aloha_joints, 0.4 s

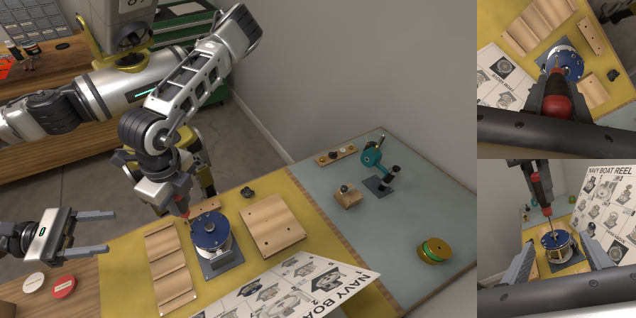R joints 92 101 -110 124 -9 39 -101, 367 -239 237, 44 88 -18, 89 -45 0, 66. L joints 123 -6 -112 73 129 -80 95, 421 -84 261, 0 0 -100, -45 89 0, 29. Torso joints 472. Base. Camera 716 -120 692, -55 37 -75, 60 80 -5
[2.142, -0.098, -1.949, 1.272, 2.254, -1.389, 1.660, 0.26, 1.613, 1.760, -1.922, 2.156, -0.148, 0.672, -1.758, 0.60, 0.472, 0.000, 0.000, 0.000]

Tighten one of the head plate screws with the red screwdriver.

[2.207, -0.132, -2.056, 1.282, 2.366, -1.318, 2.311, 0.00, 1.613, 1.759, -1.923, 2.155, -0.148, 0.672, -1.759, 0.60, 0.472, 0.000, 0.000, 0.000]
